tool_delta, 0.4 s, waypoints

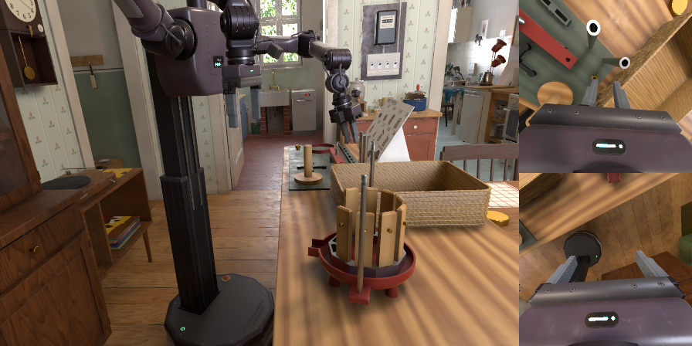R -40 111 769, 0 100 0, -41 0 -91, 110. L 320 264 1144, 27 96 -2, 54 -17 -83, 28. Base. Camera 447, -2 31 95, 100 6 0

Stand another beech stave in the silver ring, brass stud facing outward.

R500499500 L594394499510491454500 B500500500
